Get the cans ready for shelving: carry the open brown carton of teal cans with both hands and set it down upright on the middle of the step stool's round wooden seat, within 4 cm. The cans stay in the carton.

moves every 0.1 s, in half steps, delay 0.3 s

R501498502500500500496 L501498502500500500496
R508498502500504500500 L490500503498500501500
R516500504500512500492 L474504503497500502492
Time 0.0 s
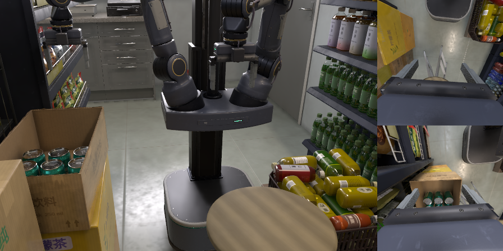C524 R395570520500600500599500515110e458499566 L531574476500600500599500515110e576506540

R526502506500520500500 L456510504493500504500
R532504504500526500495 L438512505491498508488
R537506504500532500500 L425514506489498509500
R535510505500534500496 L421516506489500509496
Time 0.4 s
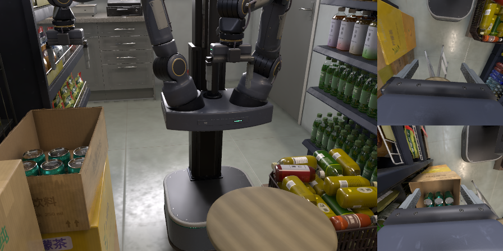C524 R397570521500600500600500509102e459499567 L527575476499600499599501516102e575506540

R532512504500536500500 L418516506489500509500
R529512502500536500496 L416516506489498509496
R524514502498536501500 L414516507489498509500
R518516503498536501496 L418516506489498509496
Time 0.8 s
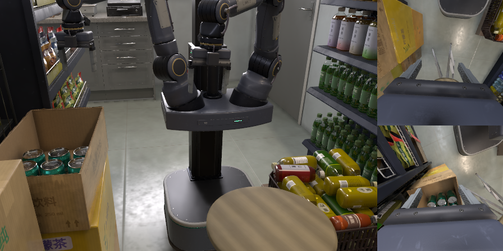C524 R405573521500600500599500485093e463498571 L511579477493599491598508516093e569507539

R514518501500536500500 L416516506487498510500
R509520499499536498496 L416516506487500510496
R504520500499536498500 L414516507487500510500
R502520499500536500496 L415516505487498510495
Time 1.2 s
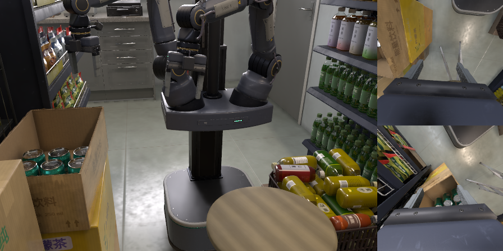C524 R409576521499600500591501458085e465497573 L492583479487598483597516517085e559510539

R495522496500536500500 L415516505489498509500
R489524497500536500496 L416514506489500509496
R485524497500536500500 L416514506486500508500
R482524497500536500495 L416514506486498508496
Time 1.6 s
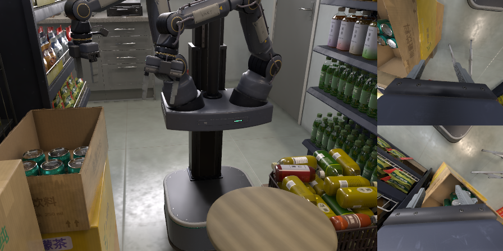C524 R410581520500600500576500435077e465497571 L473587480481595474596523516076e547514540

R476526495498536501500 L416516506489498509500
R471528494500538500496 L413516506487500510496
R467526491500538500500 L414516507487500510500
R463526491498536501500 L418514506489498509500
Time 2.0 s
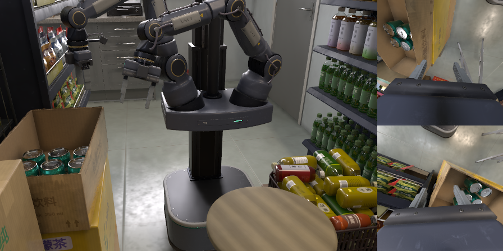C524 R406587519500600500555500416068e461498568 L454590481476591465594530514068e535521542

R461526492498532501500 L422512505489498509500
R461526492500530500500 L430512506489500509500
R467520494501526502500 L441510506491500508500
R474514494501518502500 L458508503494500506500
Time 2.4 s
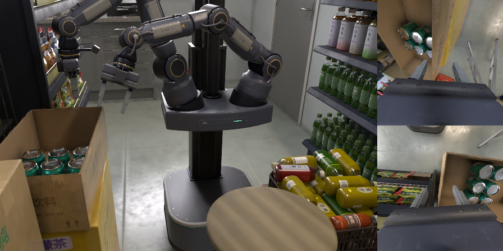C524 R398594517500600500529500404064e454500562 L435594482471586457592537512064e521532544

R485508497498510501500 L477502504495500503500
R496502500498504501500 L492500502
hold
L503498501
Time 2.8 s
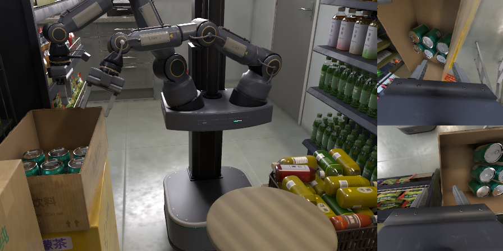C524 R390598515500600500512500401064e447503557 L423597483468582453590542510064e513544546

R501498502
hold
hold
R502496503 L505496504
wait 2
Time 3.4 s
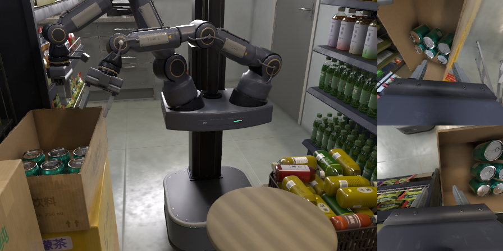C524 R390598515500600500511500401064e447503557 L422597483467581452590542510064e512545546

hold
R504516500 L504516500
R505536497 L506536499
R503556498 L505556497
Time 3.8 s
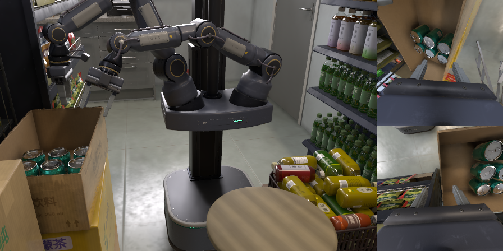C524 R390598516500600500511500401064e447503557 L422596483467581452590542510064e512544546

R503570501 L503570501
R503570501500500500500 L503568501
R503560501500500500480 L502556503500500500480
R501542502 L504540502
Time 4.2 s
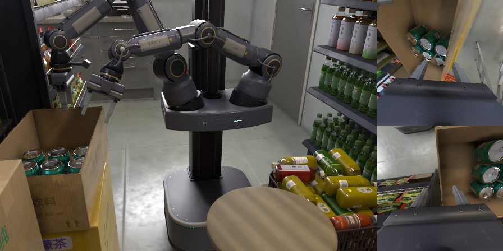C524 R391606515500600500511500401064e444505554 L423604482467581452590542510064e512545546

R501526502 L502526503
R501512502 L501512502
hold
hold
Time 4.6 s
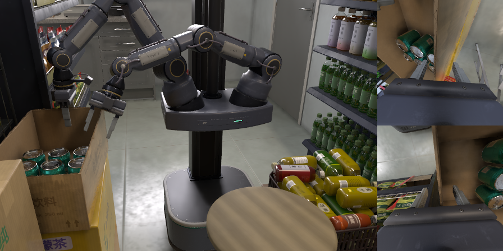C524 R391619515500600500511500401064e439509550 L423617482468582452590542510064e510549546

R501496502500500500460 L501496502500500500460
R501498502500500500460 L501496502501500502460
R501498502500500500470 L504500502500500500469
hold
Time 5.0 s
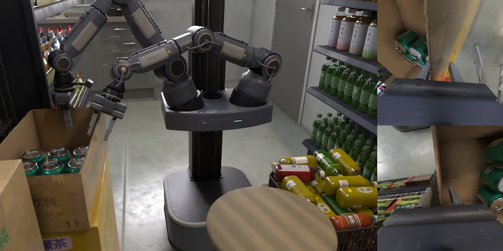C524 R391621515500600500511500401044e438509549 L423619482467581452590542510044e510550546

L498500501
hold
R500496504
R500490504498500501500 L497490499496502514500
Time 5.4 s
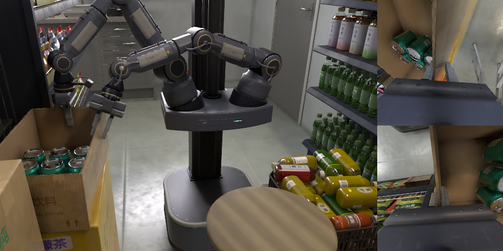C524 R391621515500600500511500401004e438509549 L424618482471583452592538511026e509551546

R499482503497500502500 L496480500
R498468504 L495464499495502515500
R497458502496500500500 L492450498
R497456499 L493446495491502517500
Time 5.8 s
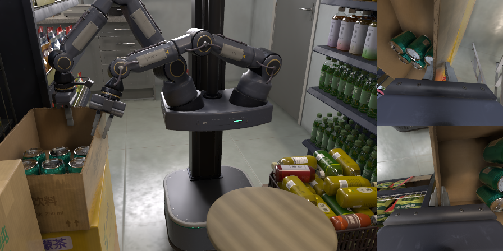C524 R391621515499600500511500401004e438509550 L424618482472583452592537511024e509552546

R499462498489500497500 L492446493
R500470496 L492452493
R499478494 L492460493
L493468495494504517500
